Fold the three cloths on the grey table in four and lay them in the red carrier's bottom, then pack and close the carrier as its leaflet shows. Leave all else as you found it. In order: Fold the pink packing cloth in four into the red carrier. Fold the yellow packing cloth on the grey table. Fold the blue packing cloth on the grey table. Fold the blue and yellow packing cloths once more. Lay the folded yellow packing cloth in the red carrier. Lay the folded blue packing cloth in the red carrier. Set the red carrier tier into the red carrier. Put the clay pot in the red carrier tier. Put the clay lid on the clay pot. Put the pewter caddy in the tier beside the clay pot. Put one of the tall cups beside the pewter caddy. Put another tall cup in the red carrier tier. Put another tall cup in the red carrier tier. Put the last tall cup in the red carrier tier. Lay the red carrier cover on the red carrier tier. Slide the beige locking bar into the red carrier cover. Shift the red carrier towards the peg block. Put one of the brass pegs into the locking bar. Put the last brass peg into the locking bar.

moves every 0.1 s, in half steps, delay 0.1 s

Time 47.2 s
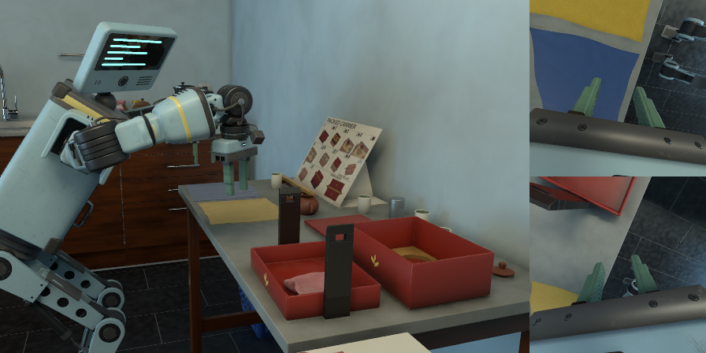C513 R484575543502600502441503419041e413544519 L448587689500600500404500472050e411547755

R490510485503484498500e484514489
R489512486503482498500e484516489
R488514489503480498500e484520489
R490516492505478497500e485518491
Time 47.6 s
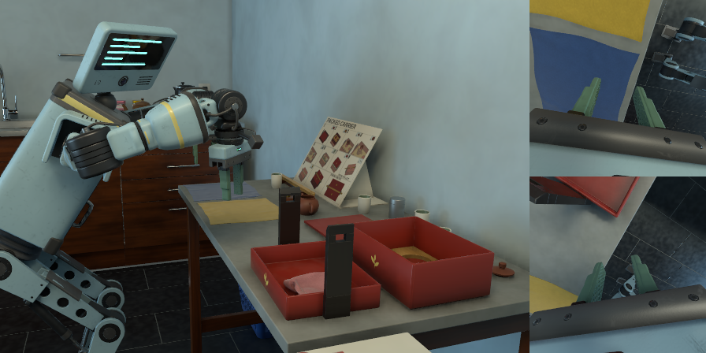C513 R482578540503600505452506413041e410547517 L448587689500600500404500472050e411547755

R491520494505478497500e485522491
R492520498505476497500e487528491
R492522503505472497500e490528495
R494524509507470496500e493528497
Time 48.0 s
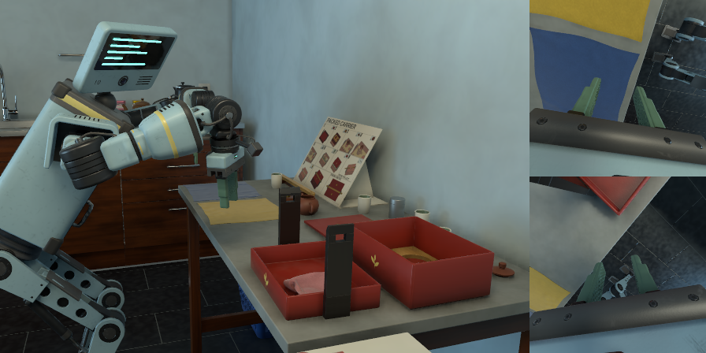C513 R480582539504599509468510406041e407552515 L448587689500600500404500472050e411546755

R497524514508468495500
R500524519507466493500
R502526525506464494500
R503524531506462494500
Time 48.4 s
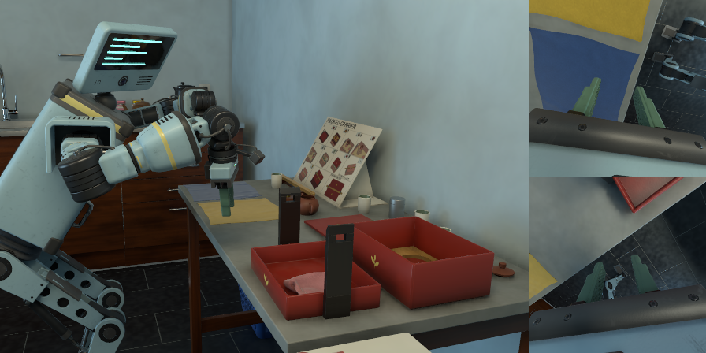C513 R479587542506599516493516402041e406559514 L448587689500600500404500472050e411546755

R505522537507460493500
R509518544508460490500
R509516548507458489500
R511512555504456488500
